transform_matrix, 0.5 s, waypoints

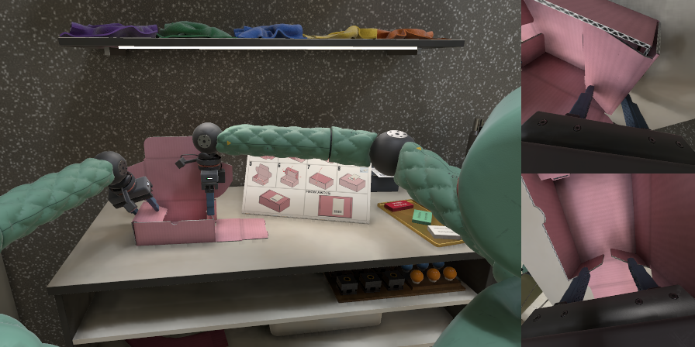R 894 54 83, 0 1 -100, 95 -30 0, 68. L 981 230 68, 40 -42 -81, 33 90 -30, 50. Base. Camera -30 325 505, 86 -41 -32, -43 -90 0
right matrix: 0.301 0.954 0.000 0.894 0.954 -0.301 0.013 0.054 0.012 -0.004 -1.000 0.083; gripper: 0.068
left matrix: -0.853 0.330 0.404 0.981 0.150 0.897 -0.417 0.230 -0.500 -0.295 -0.814 0.068; gripper: 0.050
base: 0.000 0.000 0.000

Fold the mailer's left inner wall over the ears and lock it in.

right matrix: 0.297 0.955 -0.008 0.894 0.955 -0.297 0.010 0.053 0.007 -0.010 -1.000 0.068; gripper: 0.070
left matrix: -0.803 0.347 0.485 0.986 0.272 0.937 -0.220 0.229 -0.531 -0.044 -0.846 0.034; gripper: 0.034
